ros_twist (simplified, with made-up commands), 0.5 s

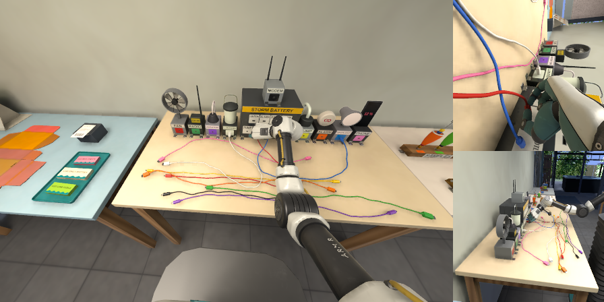R 710 -108 44, 71 2 -70, -3 100 0, 2, tips 18 35 106, 18 58 108, 7 45 62, -11 43 56, -22 42 51. Base. Camera 96 4 582, 67 6 -74, 8 -100 -1

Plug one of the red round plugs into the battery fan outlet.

twist: {linear: {x: 0.012, y: 0.001, z: -0.001}, angular: {x: 0.00, y: 0.00, z: 0.00}}
gripper: {position: 0.000}
thumb: {thumb_x: 0.000, thumb_y: 0.000, thumb_z: 0.000}
index: {index_x: 0.000, index_y: 0.000, index_z: 0.000}
middle: {middle_x: 0.000, middle_y: 0.000, middle_z: 0.000}
ring: {ring_x: 0.000, ring_y: 0.000, ring_z: 0.000}
little: {little_x: 0.000, little_y: 0.000, little_z: 0.000}
cmd_vel: {linear: {x: 0.000, y: 0.000}, angular: {z: 0.000}}
